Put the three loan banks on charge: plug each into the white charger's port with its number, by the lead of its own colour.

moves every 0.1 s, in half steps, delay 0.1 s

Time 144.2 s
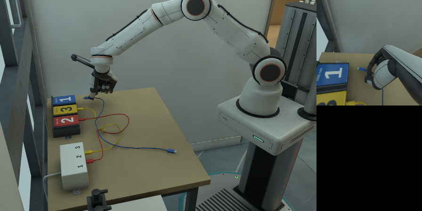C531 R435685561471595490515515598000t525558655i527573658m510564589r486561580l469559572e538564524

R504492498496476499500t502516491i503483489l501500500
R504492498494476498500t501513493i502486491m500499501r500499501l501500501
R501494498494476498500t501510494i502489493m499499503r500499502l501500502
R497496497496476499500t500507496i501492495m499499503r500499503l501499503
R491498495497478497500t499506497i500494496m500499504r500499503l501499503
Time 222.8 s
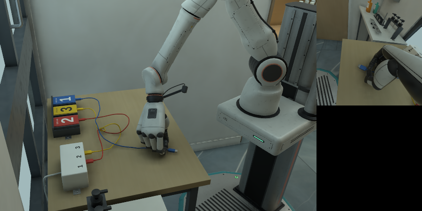C531 R517695482524597497474503403000t525557654i527574657m509561597r486557587l470557578e558544516

Rm500500496r499501496l500501497
Rm500501496r499501496l500501497
hold
Rm500502498r500502498l500501498
R501500498
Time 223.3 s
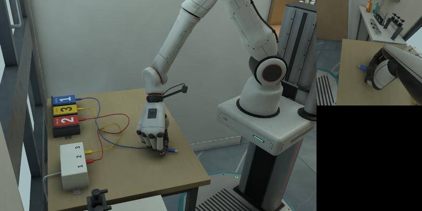C531 R517695482524597497474503403000t525557654i527574657m509562590r486558581l469559573e558544516

R498482496499502502500m500501499r500502499
R492460494500506503500r499502499
R485446487508516499500t502515492i503485491m500501499
R480448480518528494500t501511494i502489493m500501499r499501499
R477460478522534492500t502514493i503487492r500501499
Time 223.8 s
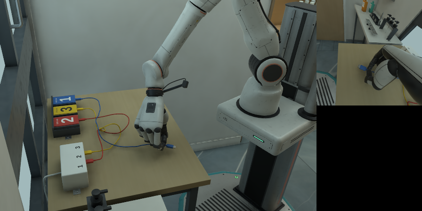C531 R514687480524597499466508406000t524557655i526574657m509564589r485561579l469560572e564540515

R477470478522536492500t502516492i503485491
R476480479521538497500t503517490i504483489
R474484478520538498500t503519489i504481488
R475488476517538501500
R475492476516538503500
